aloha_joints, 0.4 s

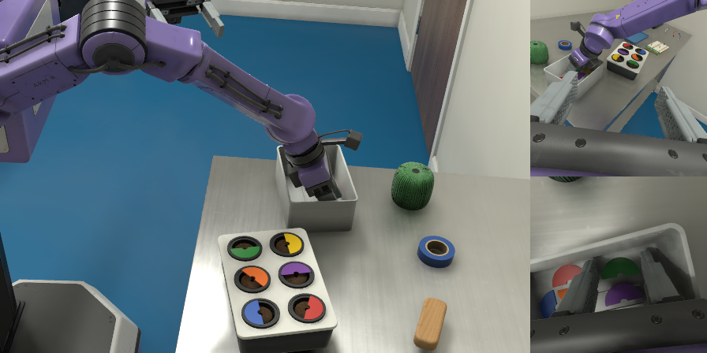R joints 127 7 18 80 128 30 28, 680 -179 23, 47 1 -88, 3 -100 0, 52. L joints 143 67 53 144 66 13 43, 408 27 256, 46 -85 -25, -87 -49 5, 94. Torso joints 679. Camera 496 -1205 869, 4 79 -61, 100 -1 5
[2.488, 1.176, 0.922, 2.510, 1.145, 0.219, 0.757, 1.00, 2.213, 0.116, 0.312, 1.395, 2.232, 0.526, 0.493, 0.55, 0.679]

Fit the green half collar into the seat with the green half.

[2.487, 1.175, 0.922, 2.508, 1.146, 0.217, 0.757, 1.00, 2.203, 0.114, 0.311, 1.389, 2.230, 0.521, 0.497, 0.55, 0.679]
